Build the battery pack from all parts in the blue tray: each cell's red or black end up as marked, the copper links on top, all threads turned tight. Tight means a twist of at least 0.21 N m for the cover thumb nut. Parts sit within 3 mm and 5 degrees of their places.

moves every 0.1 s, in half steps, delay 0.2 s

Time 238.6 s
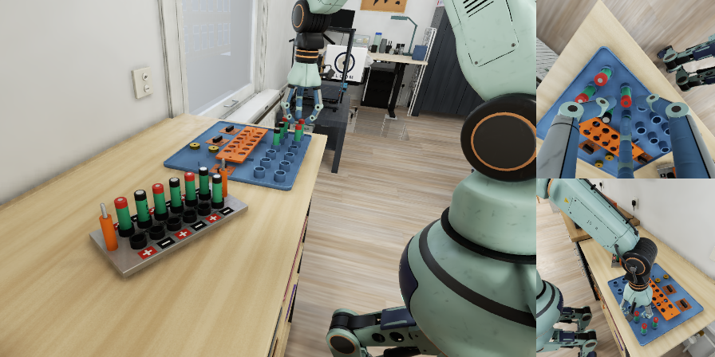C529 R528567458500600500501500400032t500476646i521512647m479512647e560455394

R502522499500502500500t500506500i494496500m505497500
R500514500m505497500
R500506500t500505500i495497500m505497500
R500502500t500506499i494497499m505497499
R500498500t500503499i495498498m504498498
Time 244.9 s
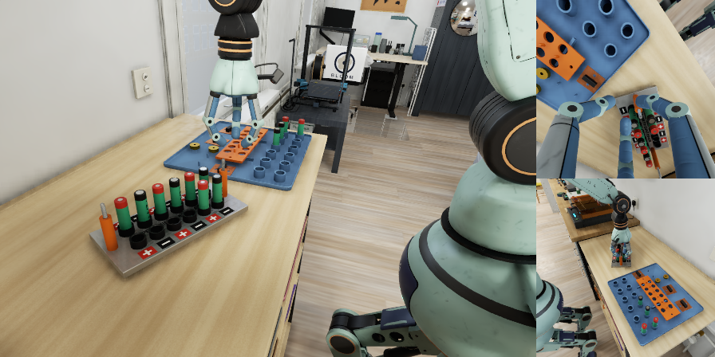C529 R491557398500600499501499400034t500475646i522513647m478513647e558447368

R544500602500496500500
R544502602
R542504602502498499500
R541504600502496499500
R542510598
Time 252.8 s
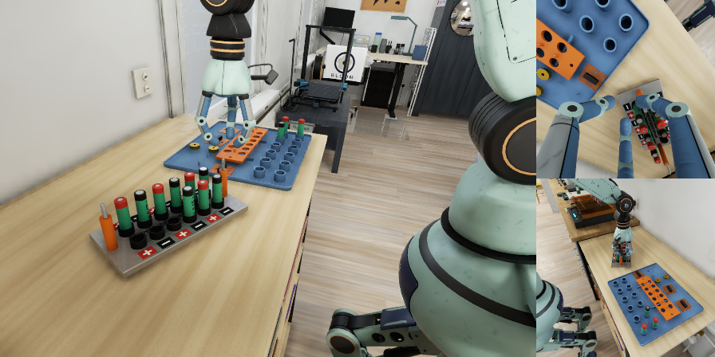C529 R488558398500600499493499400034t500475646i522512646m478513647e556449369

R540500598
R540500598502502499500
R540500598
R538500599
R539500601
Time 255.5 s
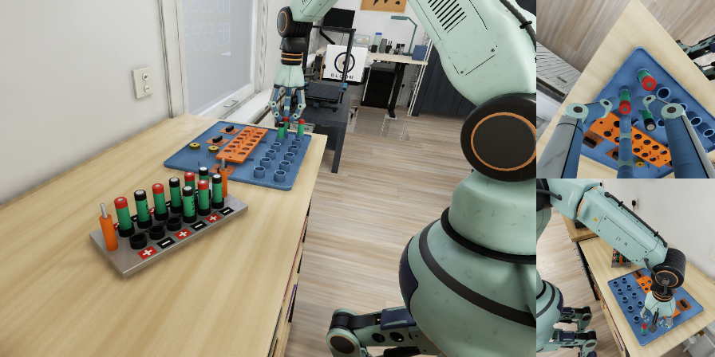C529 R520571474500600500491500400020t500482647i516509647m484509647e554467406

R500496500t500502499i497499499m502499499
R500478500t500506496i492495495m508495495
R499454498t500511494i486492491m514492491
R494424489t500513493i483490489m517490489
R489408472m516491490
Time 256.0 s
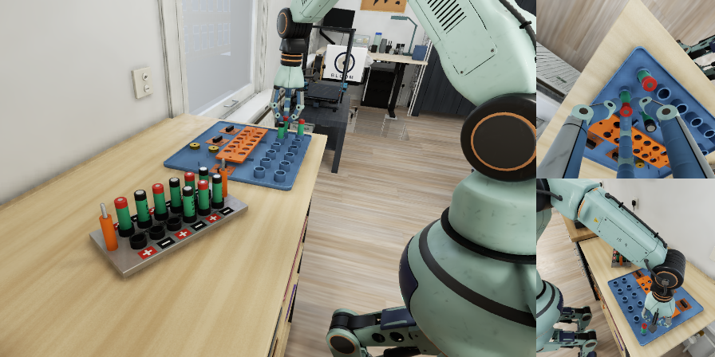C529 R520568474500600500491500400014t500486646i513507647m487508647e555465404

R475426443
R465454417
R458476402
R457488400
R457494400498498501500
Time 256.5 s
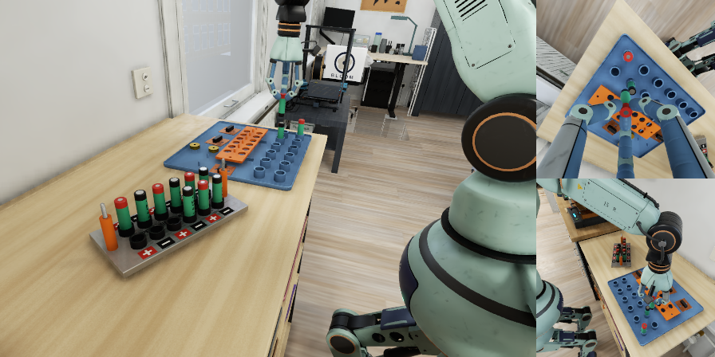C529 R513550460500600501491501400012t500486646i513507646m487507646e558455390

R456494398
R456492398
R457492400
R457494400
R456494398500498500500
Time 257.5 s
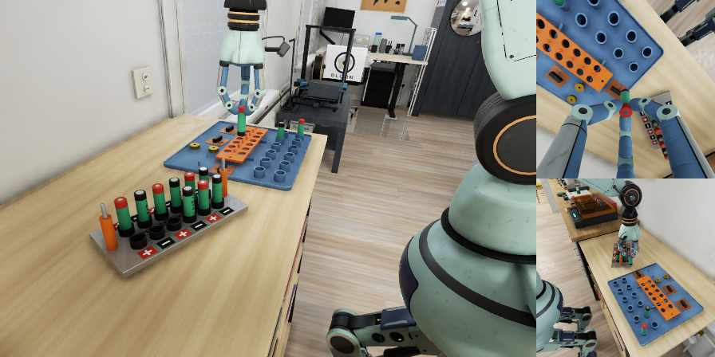C529 R489546404500600501493501400012t500486646i513507646m487507646e559447367

R455494399498498501500
R455492401
R457494400
R457498400
R458510404
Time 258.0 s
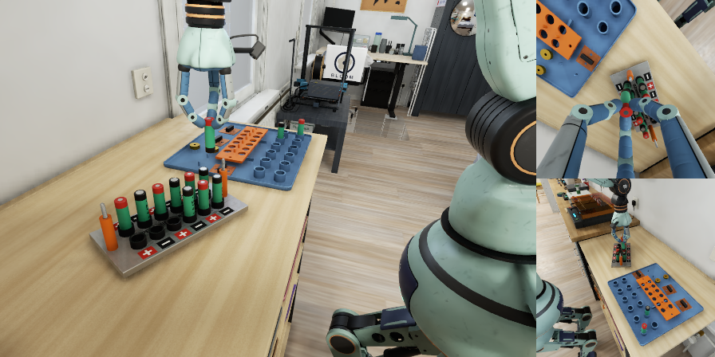C529 R476545376500600501494501400012t500486646i513507646m487507646e555448362

R466542421498498501500
R475574443
R486580471
R495568491
R499544498
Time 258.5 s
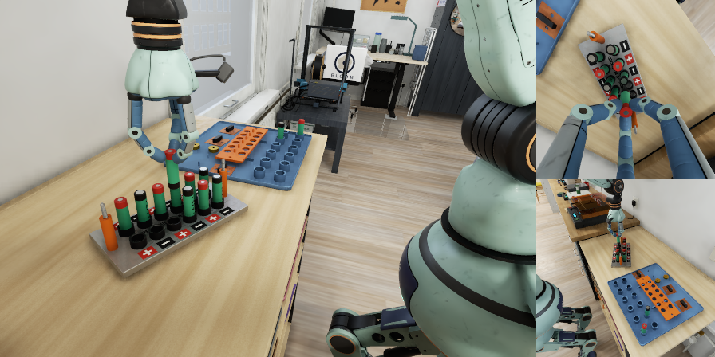C529 R467556355500600500494500400012t500486646i513507646m487507646e544454357

R500520500
R501506502
hold
hold
hold
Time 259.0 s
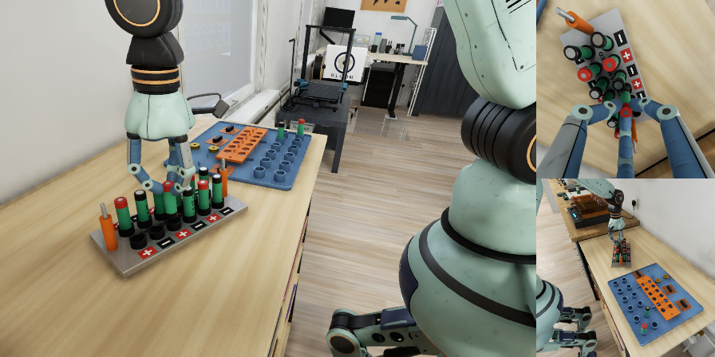C529 R467564355500600500494500400012t500486646i513507646m487507646e541456357

hold
R501504497
R503510497
R501516497m516492491
R500520500
R500522500
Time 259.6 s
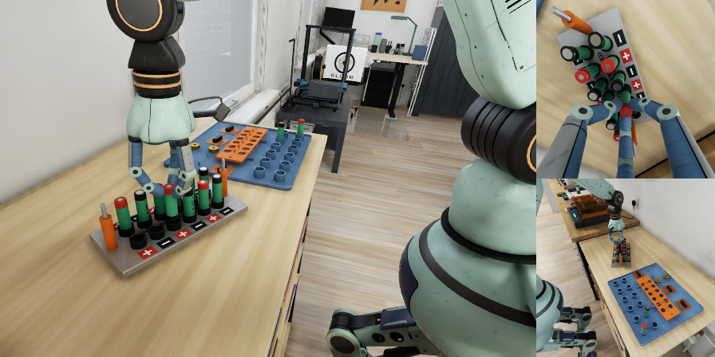C529 R467566354500600500494500400012t500486646i513507646m487507646e540456357

R500518500
R502510499
hold
R500502500
hold
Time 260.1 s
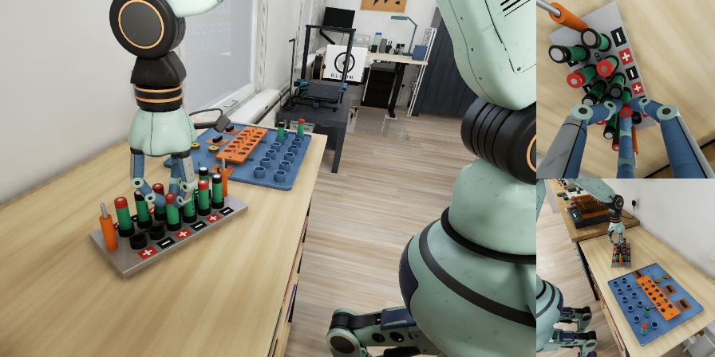C529 R467569354500600500494500400012t500486646i513507646m487507646e539457357

Rt500509496i488493493m513494493
R500500500500502500500t500503499i496498498m504498498
R500500500500504500500t500499500i501500500m499500500
R500500500500506500500t500497500i502501500m497501500
R500498500t500495500i504502500m496502500
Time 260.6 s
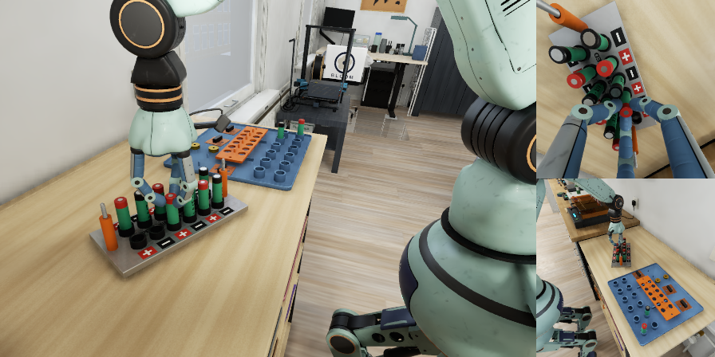C529 R467569354500600500492500400016t500485647i514508647m486508647e539457357

R500492500500502500500t500490500i508505500m492505500
R500482500t500492500m494504500
R502470506i504503500
R507462516
R521466546
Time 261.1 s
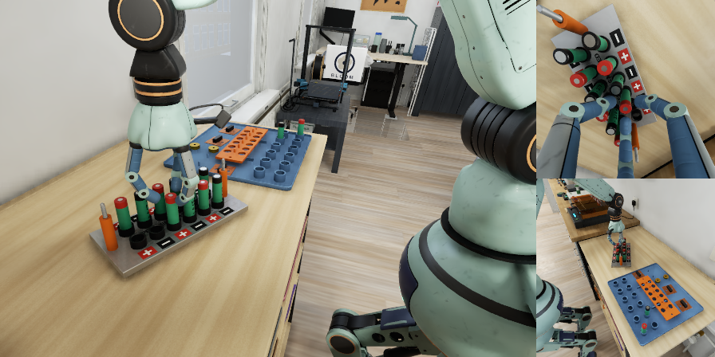C529 R467565355500600500491500400033t500475646i521512647m479512646e541456357

R535474575
R540480592
R541486594
R540492592
R541494594
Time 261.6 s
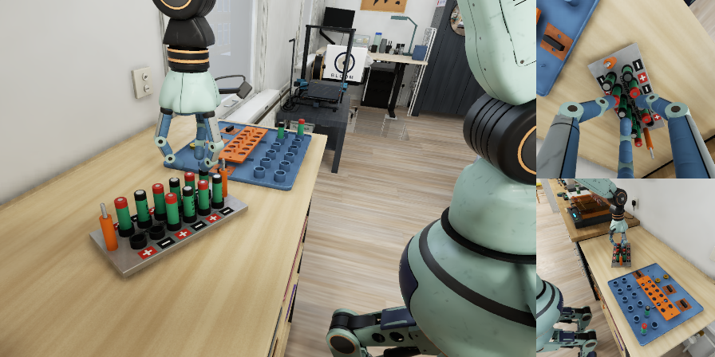C529 R476559374499600499491499400034t500475646i521512647m478513646e550451363

R543496593
R543496593
R541496594501502497500
R540498592
R541500594
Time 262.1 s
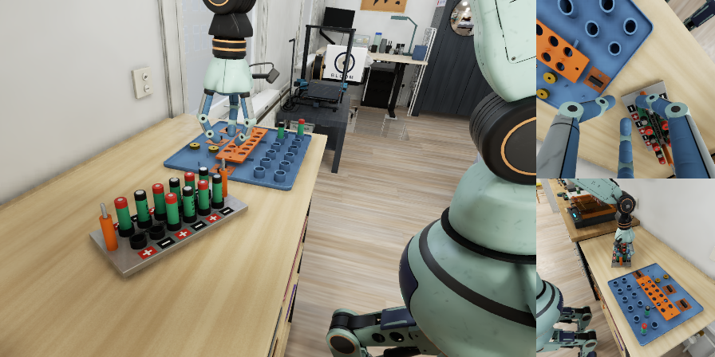C529 R489557403500600499490499401034t500475646i521512647m478513646e555449369

R541500594
R541500594
R541500594500500500500
R543502593
R542502591
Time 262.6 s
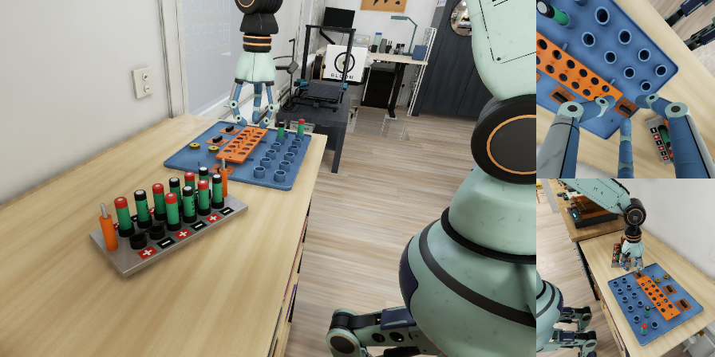C529 R500557426500600499490499401034t500475646i521512647m478513646e557450377

R541504594
R540508592
R541512594
R539516588
R527528565
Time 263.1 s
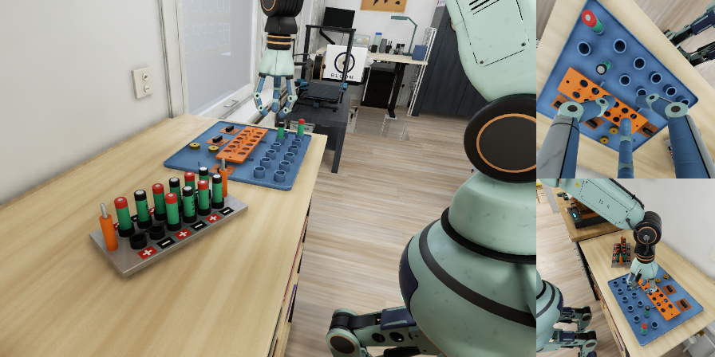C529 R512559452500600499490499401034t500475646i521512647m478513646e556455390

R516534535
R506526513
R501514504
R500506500
hold
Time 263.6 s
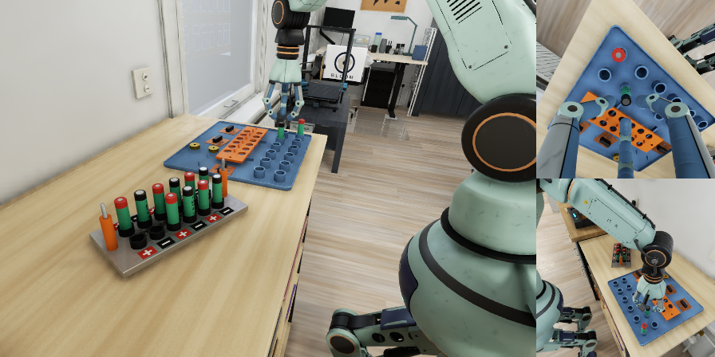C529 R516565462500600499490499401034t500475646i521512647m478513646e555460397

hold
hold
hold
R499512498t500505500i495497500m504498500
R501526497500502500500
R502530499t500505500m504498500
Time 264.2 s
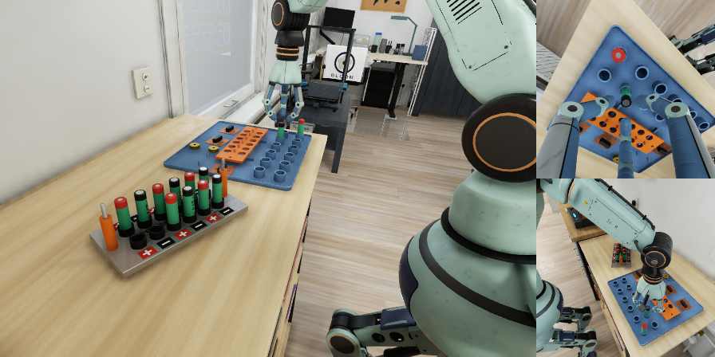C529 R516567461500600500490500401032t500476646i521512647m479512646e555460397

R502526499t500505500i495497500m504497500
R500518500t500505500i495497500m504497500
Rt500505500i495497500m504497500
R500500500t500505500i495497500m504498500
R500496500t500501500i498499499m501500500
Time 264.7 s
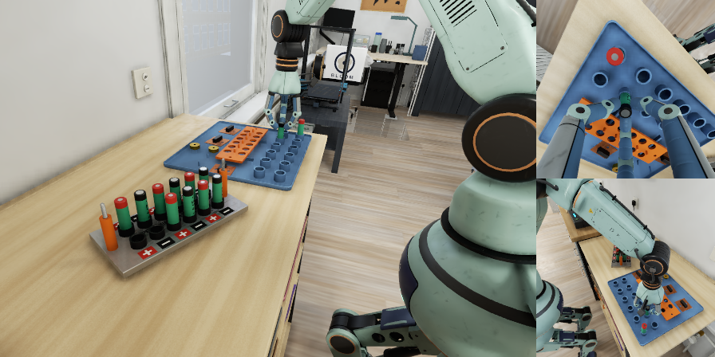C529 R516572461500600500489500401016t500484647i513508647m485508647e554462399

R500478500t500505497i492496495m507496496
R498456494t500510494i486492491m513492492
R484446465t500513493i483490489m517491490
R468448433t500512494
R456460411i485491491
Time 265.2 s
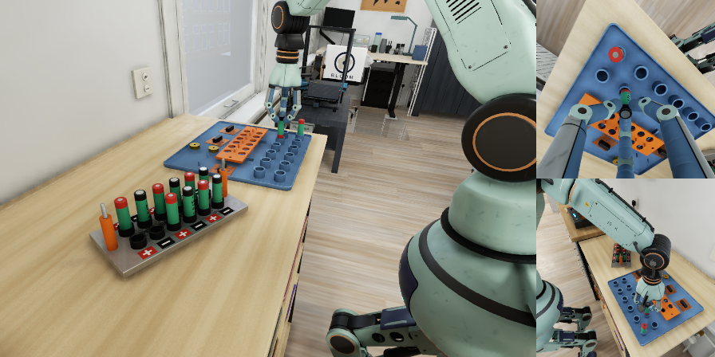C529 R515564458500600500489500401013t500486646i512507646m486507646e555458395

R454470404
R454478404
R454480404
R454482404
R454484404
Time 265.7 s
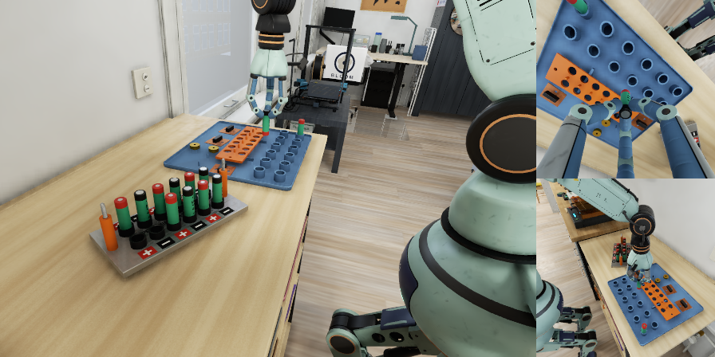C529 R502556432500600500489500401013t500486646i512507646m486507646e557451379

R453484402
R453484402
R454486404500498500500
R452486404
R451486402
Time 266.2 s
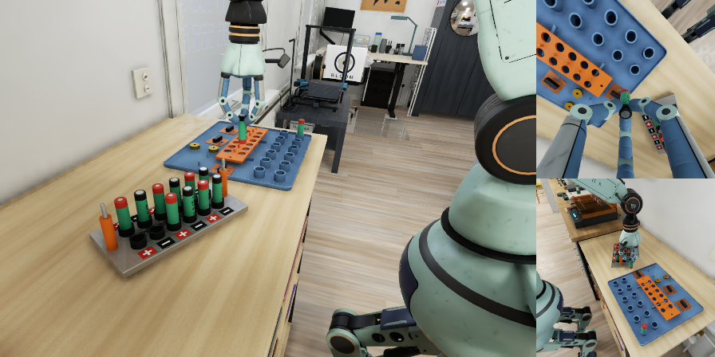C529 R489552405501600501490501401013t500486646i512507646m486507646e557448370

R453486402
R454488404
R452488404
R451486400
R453488402
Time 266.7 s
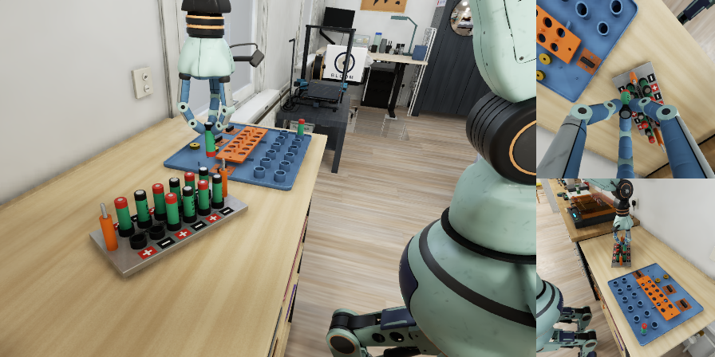C529 R476548378501600501490501401013t500486646i512507646m486507646e553449363

R454492404
R455502407
R463536424
R471570444
R486578469
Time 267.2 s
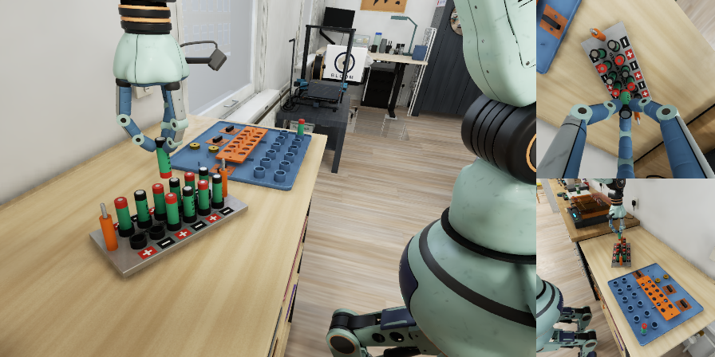C529 R463550353501600500490501401013t500486646i512507646m486507646e543454356

R496568489
R499542498
R500522500
hold
hold
